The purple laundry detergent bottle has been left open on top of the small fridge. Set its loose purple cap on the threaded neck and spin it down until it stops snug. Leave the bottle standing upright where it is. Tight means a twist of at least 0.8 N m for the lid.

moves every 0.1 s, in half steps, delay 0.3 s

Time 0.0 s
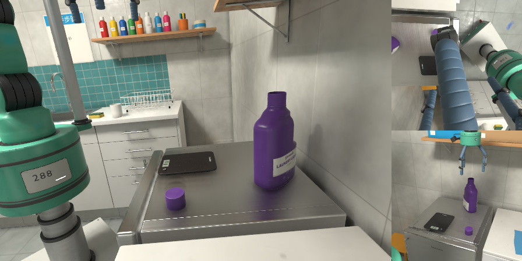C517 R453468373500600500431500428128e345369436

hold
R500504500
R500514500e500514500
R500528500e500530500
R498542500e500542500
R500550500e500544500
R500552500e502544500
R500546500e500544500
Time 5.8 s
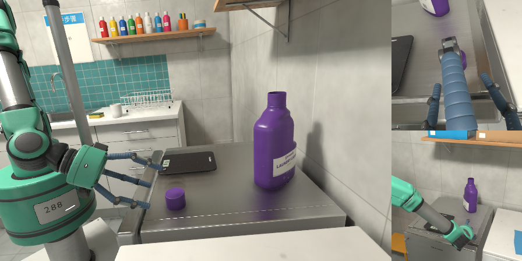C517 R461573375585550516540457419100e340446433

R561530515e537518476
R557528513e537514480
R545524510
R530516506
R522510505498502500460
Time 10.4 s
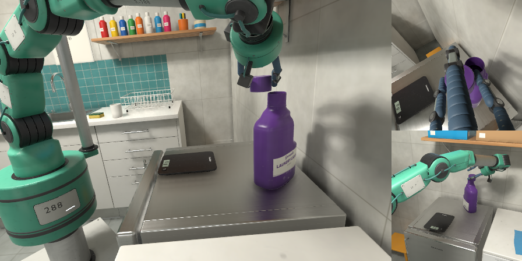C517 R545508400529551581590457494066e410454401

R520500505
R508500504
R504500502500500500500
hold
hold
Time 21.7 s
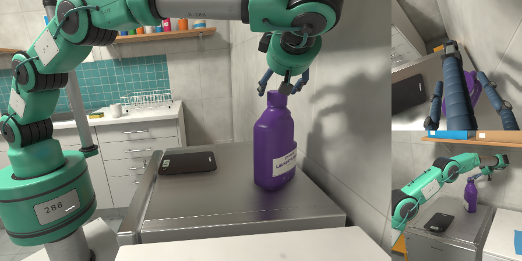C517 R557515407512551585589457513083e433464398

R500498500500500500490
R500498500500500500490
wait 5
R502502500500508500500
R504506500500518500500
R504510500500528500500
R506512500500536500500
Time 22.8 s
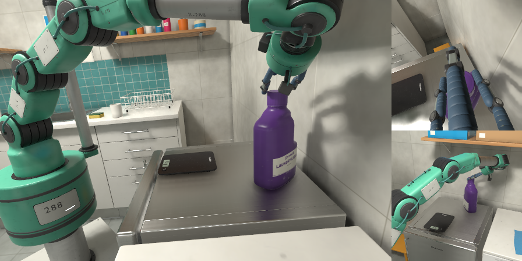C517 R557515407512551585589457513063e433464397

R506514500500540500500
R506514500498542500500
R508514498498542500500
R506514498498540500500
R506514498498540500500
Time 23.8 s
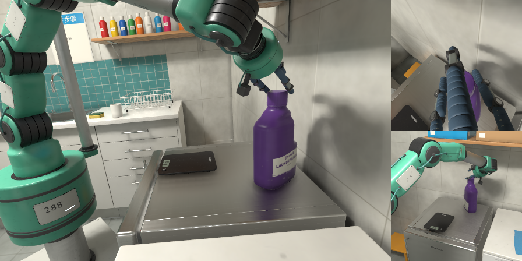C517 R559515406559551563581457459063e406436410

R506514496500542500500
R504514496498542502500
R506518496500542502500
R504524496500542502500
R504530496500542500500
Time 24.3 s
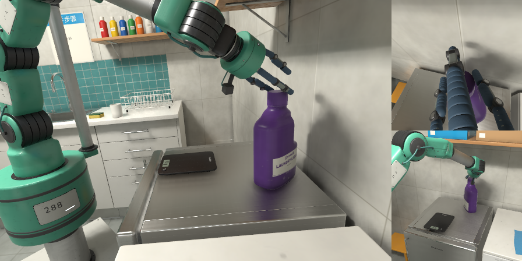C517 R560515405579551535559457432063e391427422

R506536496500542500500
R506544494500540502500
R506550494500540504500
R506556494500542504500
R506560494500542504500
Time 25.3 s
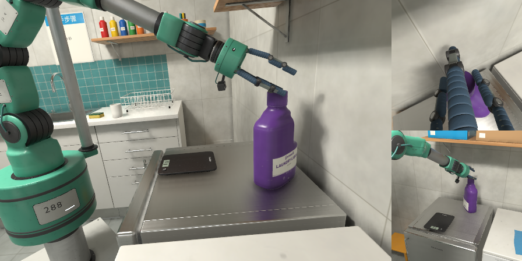C517 R560515402584549476500456410063e384427437

R502562492504534504500
R502562492504532504500
R502562494504532504500
R502562494504532504500
R500562494504532504500
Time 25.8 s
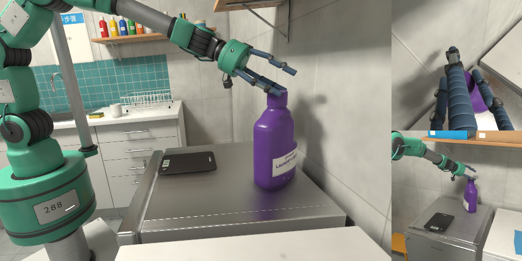C517 R560515401571549449470456415063e391430443

R500562494504532502500
R500562492504532502500
R500562494504530502500
R500562494506528502500
R502562496506520502500
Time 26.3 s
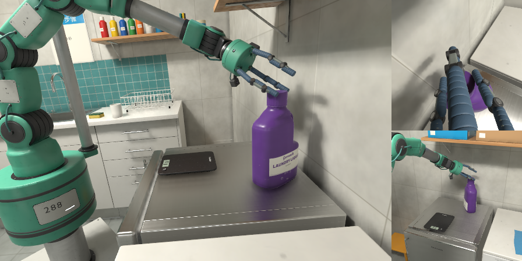C517 R559515400558549435452456424063e399433446

hold
hold
R504548496506504502500
R502534498506502502500
R502518498
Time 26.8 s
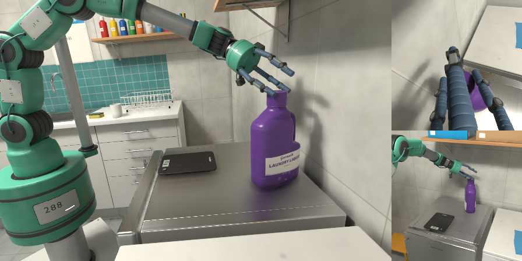C517 R558515400549549428443456431063e403435448

R500506500504502502536
R500504500
R500502500
hold
Re490524501
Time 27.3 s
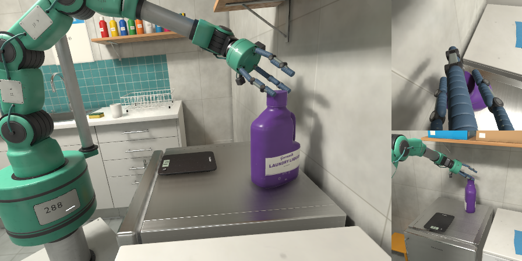C517 R558515400548551429443456430063e402434448

Re490524499
hold
hold
R498502502
R491500514
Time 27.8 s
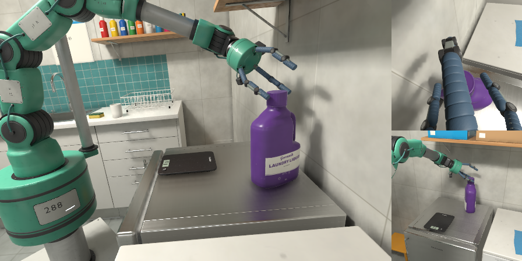C517 R558515400548551429443457430099e402437448

R479500529
R458500548
R437500559
R421498560
R415498554500500500500
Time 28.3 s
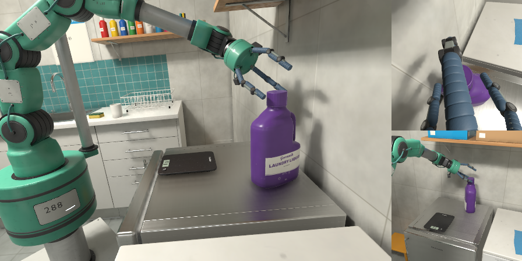C517 R556515404548551429443457430099e400436449

R412500543
R414502532
R433500519
R456500510
R480502503
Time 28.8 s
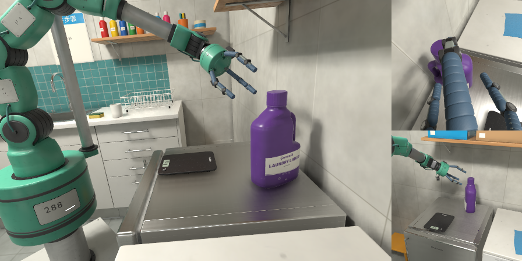C517 R533515418549551429443457430099e381427453

hold
hold
Re492516498
hold
Re492510500
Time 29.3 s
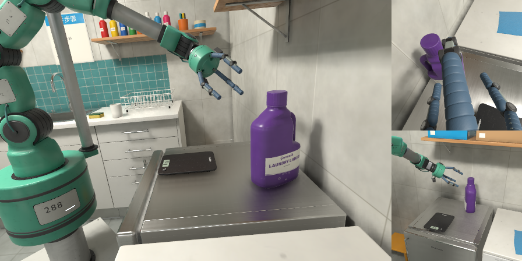C517 R527516420549551429443457430099e376426452

R500500500
hold
hold
hold
hold
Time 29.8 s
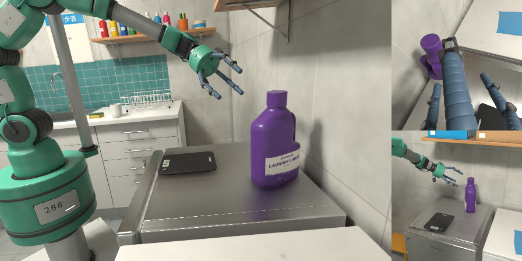C517 R527515420548551429443457430099e376427452

hold
hold
hold
hold
hold
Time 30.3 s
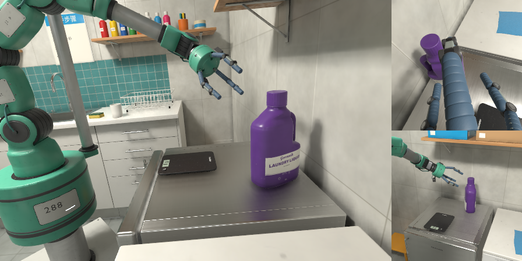C517 R527515420548551429443457430099e376427452

hold
hold
hold
hold
hold
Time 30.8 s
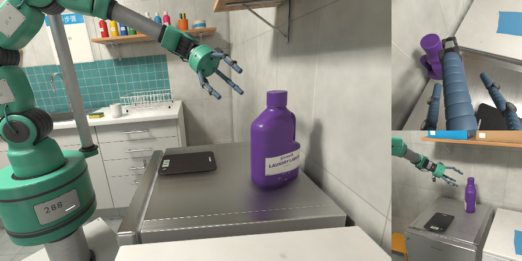C517 R527515420548551429443457430099e376427452

hold
hold
hold
hold
hold
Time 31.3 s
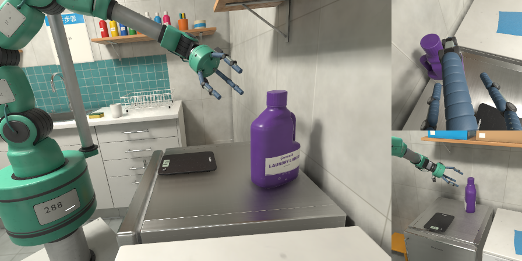C517 R527515420548551429443457430099e376427452

done
